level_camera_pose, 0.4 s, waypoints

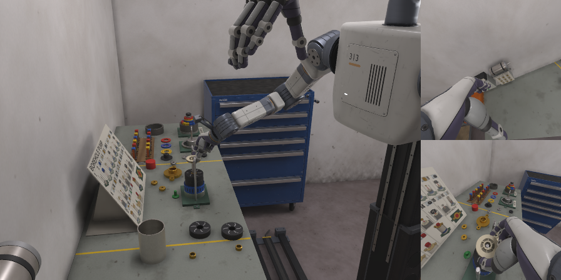R -68 609 1277, -48 88 -6, -13 0 99, 36, tips 15 12 124, 15 81 125, 6 43 67, -10 41 60, -21 40 54. L 90 92 550, 0 100 0, 92 0 38, 96, tips 15 12 123, 21 -106 124, 4 -106 125, -13 -107 122, -28 -104 102. Base. Camera 1589, 0 39 92, 100 1 0
R483652569452588494487500599036t500500500i500500500m500500500r500500500l500500500 L522523387500600500592500538096t500500500i500500500m500500500r500500500l500500500 B500500500

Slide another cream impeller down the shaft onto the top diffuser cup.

R483660569453588496491500600019t500507500i501494500m500500504r500500503l500500501
